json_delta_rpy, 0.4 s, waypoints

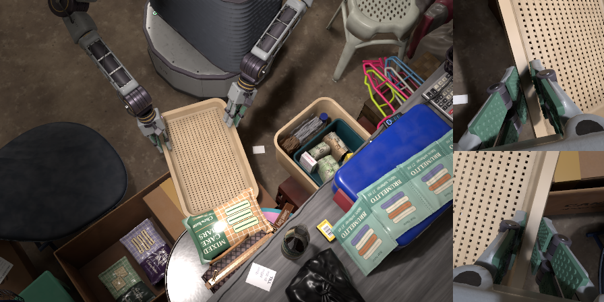R 344 -564 403, 41 -1 -91, -43 -88 -19, 18. L 445 -325 399, 13 -60 -79, -38 -77 52, 16. Camera 1066 -937 2283, -27 25 -93, 70 72 -1

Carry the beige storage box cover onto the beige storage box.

{"right": {"position": {"x": -1.4, "y": 4.7, "z": 31.2}, "rotation": {"roll": -1.0, "pitch": 0.3, "yaw": 0.3}, "grip": 0.00}, "left": {"position": {"x": -3.4, "y": 5.5, "z": 38.4}, "rotation": {"roll": -0.1, "pitch": -0.1, "yaw": -0.4}, "grip": 0.01}}
